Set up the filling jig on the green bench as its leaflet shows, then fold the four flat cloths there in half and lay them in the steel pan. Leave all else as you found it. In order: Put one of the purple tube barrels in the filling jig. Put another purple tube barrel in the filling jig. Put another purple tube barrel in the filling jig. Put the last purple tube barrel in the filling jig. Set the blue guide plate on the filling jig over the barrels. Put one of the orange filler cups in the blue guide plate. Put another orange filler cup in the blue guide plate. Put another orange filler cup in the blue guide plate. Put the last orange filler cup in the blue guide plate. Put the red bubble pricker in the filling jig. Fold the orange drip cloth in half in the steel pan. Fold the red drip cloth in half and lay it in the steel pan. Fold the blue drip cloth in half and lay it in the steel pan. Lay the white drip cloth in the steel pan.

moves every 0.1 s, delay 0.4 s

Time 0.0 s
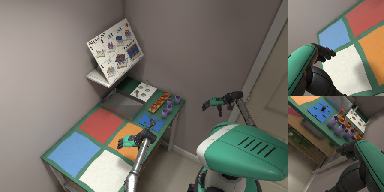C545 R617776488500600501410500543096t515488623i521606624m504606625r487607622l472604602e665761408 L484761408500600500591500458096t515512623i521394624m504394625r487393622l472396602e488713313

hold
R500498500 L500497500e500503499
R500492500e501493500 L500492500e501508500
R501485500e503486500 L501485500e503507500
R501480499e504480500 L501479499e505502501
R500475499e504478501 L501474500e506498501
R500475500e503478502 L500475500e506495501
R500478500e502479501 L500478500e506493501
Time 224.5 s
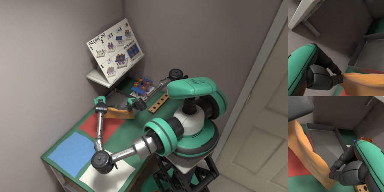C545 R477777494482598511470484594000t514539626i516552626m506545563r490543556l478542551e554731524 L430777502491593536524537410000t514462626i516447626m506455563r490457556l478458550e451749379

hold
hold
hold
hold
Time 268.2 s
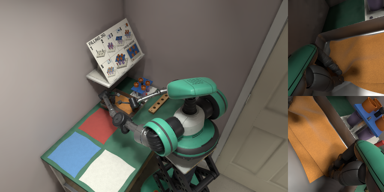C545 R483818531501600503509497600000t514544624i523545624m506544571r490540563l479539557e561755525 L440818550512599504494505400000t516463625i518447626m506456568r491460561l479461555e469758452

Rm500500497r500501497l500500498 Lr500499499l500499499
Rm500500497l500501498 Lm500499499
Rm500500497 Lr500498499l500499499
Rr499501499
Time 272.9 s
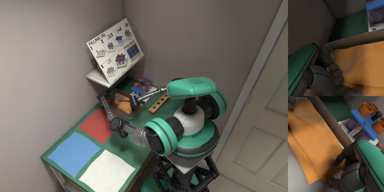C545 R481813531495600504508496600013t514527624i516566625m506543574r490540566l478539559e562753527 L440812552515597517493519402000t516462625i518447626m506455563r489457556l478458551e465762446

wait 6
R500501500500501500500
R500503500500503500500
R500505500501504500500
R500506500501504500500
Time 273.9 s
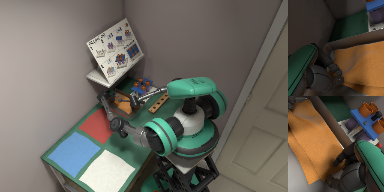C545 R481813531495600504508496600013t514527624i515566625m506543574r490540566l478539559e563753527 L440812552515597517493519402000t516462625i518447626m506455563r489457556l478458551e465762446

R500506500501504500500
R499505501501504500500
R499505501501503499500
R500504500501503499500
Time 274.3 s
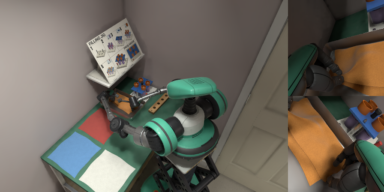C545 R481815531495600505513496599013t514527624i515566625m506543574r490540566l478539559e562754526 L440812552515597517493519402000t516462625i518447626m506455563r489457556l478458551e465762446

hold
Rt501500500
hold
hold
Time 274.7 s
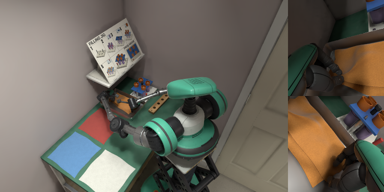C545 R481817532496600507518494598013t514527624i515566625m506543574r490540566l478539559e560755524 L440812552515597517493519402000t516462625i518447626m506455563r489457556l478458551e465762446

hold
hold
Rt501499501
hold
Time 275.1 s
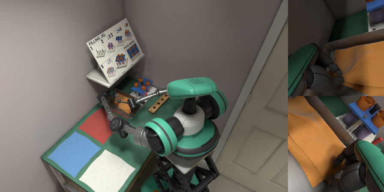C545 R481817532497600507519494598012t515527624i515566625m506543574r490540566l478539559e559755523 L440812551515597517493519402000t516462625i518447626m506455563r489457556l478458551e465762446

Rt500504500i500496500
Rt500505500
Rt500505500i500496500
Rt500504500i500496500
Rt500504500i500496500
Rt500504500i500495500
Rt500504500i501495500
Rt500504500i501495500
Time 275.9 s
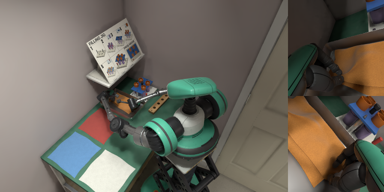C545 R481817532496600507519494598006t515532624i516563625m506543574r490540566l478539559e559755523 L440812551515597518493519402000t516462625i518447626m506455563r489457556l478458551e465762446

Rt500504500i501495500
Rt500505500i501495500
Rt500505500i501494499
Rt500506500i501493498
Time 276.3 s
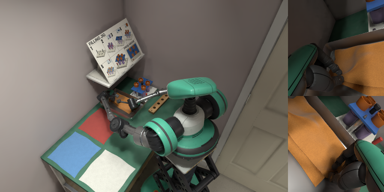C545 R481817532497600507519494598000t515536624i516558626m506543574r490540566l478539559e559755523 L440812551515597518493519402000t516462625i518447626m506455563r489457556l478458551e465762446

Ri501492498
Rt500506498
Rt501511496i502487496m500500497r500500497l501500498
Rt501512495
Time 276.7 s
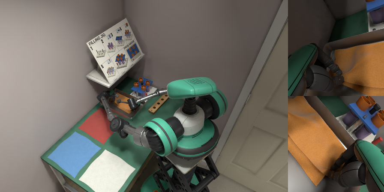C545 R481817532497600507519494598000t516539625i517555626m506543574r490540566l478539559e559755523 L440812551515597518493519402000t516462625i518447626m506455563r489457556l478458551e465762446

Rm500500497r500500497l501500497
Ri501489496m500500497r500500497
Rm500500497l501500498
Rm500500497r500500497l500500498
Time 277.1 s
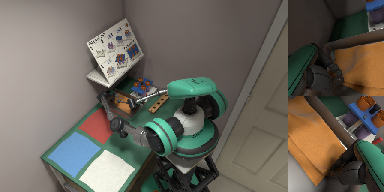C545 R481817532496600507519494598000t516540626i517553626m506543573r490540565l479539559e559755523 L440812551515597518493519402000t516462625i518447626m506455563r489457556l478458551e465762446

Rm500500497r500500497l500500498
Rm500500497l500500498
Rt501512496m500500497r500501497l500501498
Rm500500497l500501498
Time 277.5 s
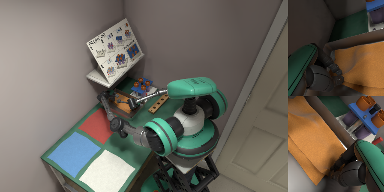C545 R481817532496600507519494598000t515540625i517552626m506543569r490540561l479539556e559755523 L440812551515597517493519402000t516462625i518447626m506455563r489457556l478458551e465762446

Rm500501498
Rr499501499l500501499
Rm500501499l500501499
Rr499501499
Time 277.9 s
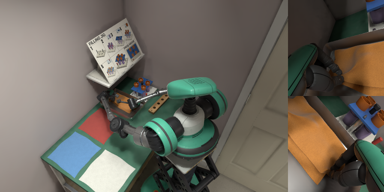C545 R481817532496600507519494598000t515540625i517552626m506543565r490540558l479540553e559755523 L440812551515597518493519402000t516462625i518447626m506455563r489457556l478458551e465762446

Rr500502499
hold
hold
hold
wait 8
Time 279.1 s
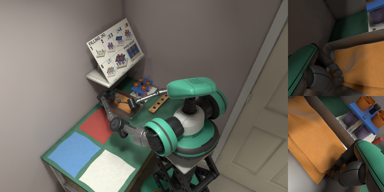C545 R481817532496600507519494598000t515540625i517552626m506545563r490543556l478542551e559755523 L440812551515597518493519402000t516462625i518447626m506455563r489457556l478458551e465762446

hold
hold
hold
hold
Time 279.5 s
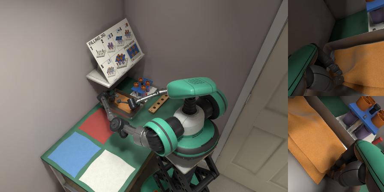C545 R481817532496600507519494598000t515540625i517552626m506545563r490543556l478542551e559755523 L440812551515597518493519402000t516462625i518447626m506455563r489457556l478458551e465762446

hold
hold
hold
hold
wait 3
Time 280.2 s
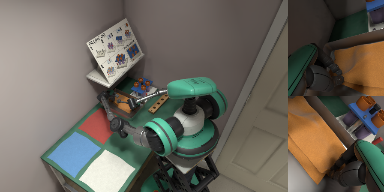C545 R481817532496600507519494598000t515540625i517552626m506545563r490543556l478542551e559755523 L440812551515597518493519402000t516462625i518447626m506455563r489457556l478458551e465762446

hold
hold
hold
hold
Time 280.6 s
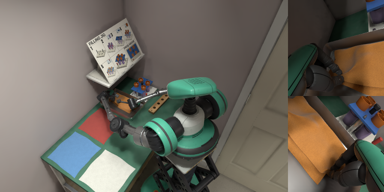C545 R481817532496600507519494598000t515540625i517552626m506545563r490543556l478542551e559755523 L440812551515597518493519402000t516462625i518447626m506455563r489457556l478458551e465762446

hold
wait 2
R500500500500500501500 L500499501501500500500
R500498499500499502500 L500499502502501500500
R499495499501499502500 L500498503502501499500
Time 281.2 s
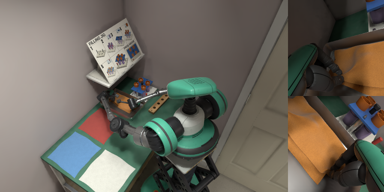C545 R481817532496600507519494598000t515540625i517552626m506545563r490543556l478542551e559755523 L440812551515597518493519402000t516462625i518447626m506455563r489457556l478458551e465762446

R499492500501499503500 L500497503503501498500
R499491499501498504500 L500497503504502498500
R499492499501498504500 L499498503503502499500
R499492499501499503500 L499497504503501499500
